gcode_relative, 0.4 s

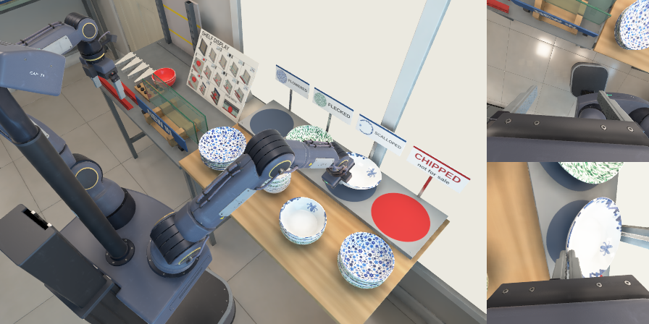R 600 -459 97, 39 -10 -92, 88 -24 40, 4. L 329 307 383, 0 0 -100, 0 -100 0, 110. Base. Camera -150 -604 1084, 50 38 -78, 56 -83 -5

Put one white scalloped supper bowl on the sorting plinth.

T1 G91 G1 X-9.0 Y2.8 Z-22.5 A-2.1 B-7.8 C0.1 S0.4
T2 G91 G1 X0.3 Y0.0 Z-0.1
